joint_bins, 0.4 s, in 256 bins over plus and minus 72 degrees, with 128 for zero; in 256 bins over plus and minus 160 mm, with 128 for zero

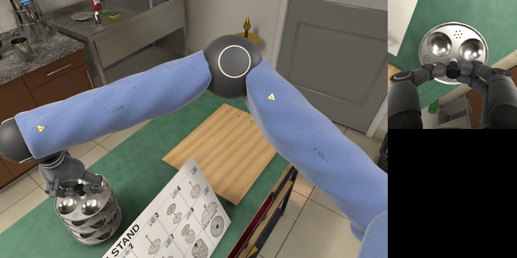R joints 128 -13 -117 73 -73 36 116, 783 267 213, 14 -10 -98, 55 83 -1, 19, tips 0 -23 158, 15 18 159, -15 19 159. Torso joints 570. Base. Camera 175 240 894, 62 -40 -68, -58 -81 -4

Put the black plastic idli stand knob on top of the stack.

126 120 122 113 116 142 181 7 128 128 128 128 128 128 128 128 128 127 128 128 128
